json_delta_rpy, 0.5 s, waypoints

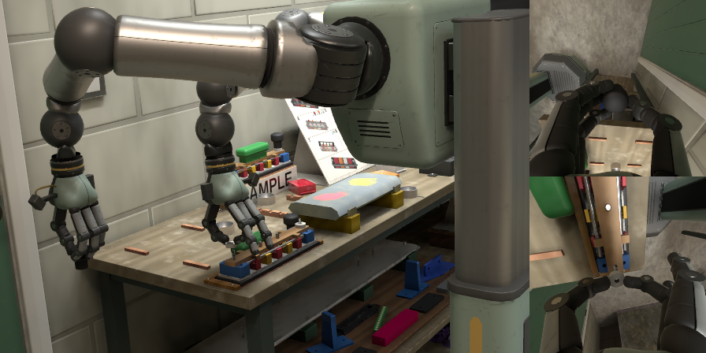R 391 120 80, -14 6 -99, -99 3 14, 16, tips 0 -19 129, 23 77 145, 0 15 130, -23 77 145. L 567 358 119, 1 -1 -100, 100 4 1, 31, tips 0 22 144, 23 -15 145, 0 -27 147, -23 -14 144. Base. Camera -568 1221 585, 60 -76 -25, -79 -60 -6

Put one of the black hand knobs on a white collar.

{"right": {"position": {"x": -1.8, "y": -2.1, "z": -11.3}, "rotation": {"roll": 0.7, "pitch": 0.5, "yaw": 0.0}, "grip": 0.01, "thumb": {"thumb_x": 0.0, "thumb_y": 3.8, "thumb_z": -2.6}, "index": {"index_x": 0.0, "index_y": -0.1, "index_z": 0.1}, "middle": {"middle_x": 0.0, "middle_y": -6.6, "middle_z": -3.6}, "ring": {"ring_x": 0.0, "ring_y": 0.4, "ring_z": 0.0}}, "left": {"position": {"x": 0.1, "y": 0.1, "z": 0.1}, "grip": 0.13, "thumb": {"thumb_x": 0.0, "thumb_y": -12.7, "thumb_z": -4.0}, "index": {"index_x": 0.0, "index_y": 1.6, "index_z": -0.8}, "middle": {"middle_x": 0.0, "middle_y": 20.0, "middle_z": -6.0}, "ring": {"ring_x": 0.0, "ring_y": 1.5, "ring_z": -0.4}}, "base": {"forward": 0.0, "left": -0.2, "turn_left": 0.0}}
